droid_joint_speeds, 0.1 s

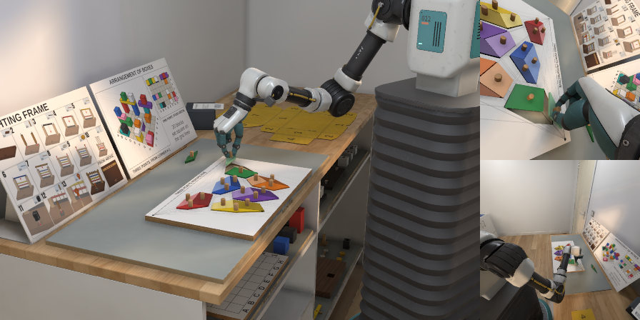R joints 10 24 101 16 -78 9, 478 -377 935, -7 -6 -100, 99 -10 -7, 2, tips 15 34 124, 16 57 125, 6 45 63, -10 42 56, -22 42 51. Torso joints 452. Base. Camera 1580 1029 1567, -59 -73 -34, -78 63 0

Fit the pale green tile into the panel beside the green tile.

[-0.03, -0.06, -0.14, -0.05, 0.16, -0.05, 1.00, 0.000, 0.000, 0.000, 0.000, 0.000, 0.000, 0.000, 0.000, 0.000, 0.000, 0.000, 0.000, 0.000, 0.000, 0.000, 0.000, 0.000, 0.000, 0.00]
